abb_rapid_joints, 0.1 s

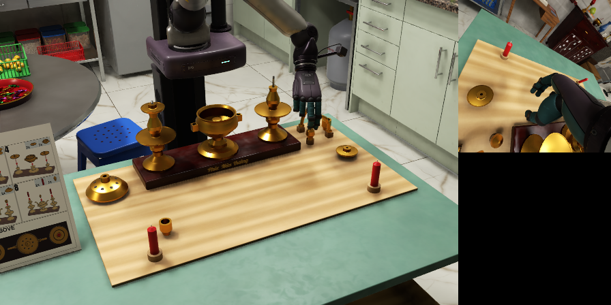R joints 5 49 48 106 87 -58 -62, 533 191 133, 0 0 -100, 92 -38 0, 41, tips 15 19 124, 24 75 126, 6 74 125, -10 40 66, -21 39 59. Torso joints 728. Base. Camera 1680 -517 809, -80 32 -50, 39 92 -3
MoveAbsJ [4.9,48.8,47.9,105.6,86.7,-58.2,-61.7], vmax, fine, tool0;
g_MoveTo 40.6;
Set_thumb [14.5,19.0,124.3];
Set_index [23.6,74.8,125.9];
Set_middle [6.2,74.4,124.8];
Set_ring [-9.8,40.2,65.8];
Set_little [-21.2,38.6,59.1];
Set_torso [727.7];
Set_base [0.0,0.0,0.0];

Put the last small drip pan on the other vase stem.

MoveAbsJ [-3.9,56.6,45.9,96.2,86.0,-61.5,-61.2], vmax, fine, tool0;
g_MoveTo 40.5;
Set_thumb [14.6,19.1,124.3];
Set_index [24.4,75.5,125.8];
Set_ring [-9.9,40.1,65.7];
Set_little [-20.9,38.6,59.2];
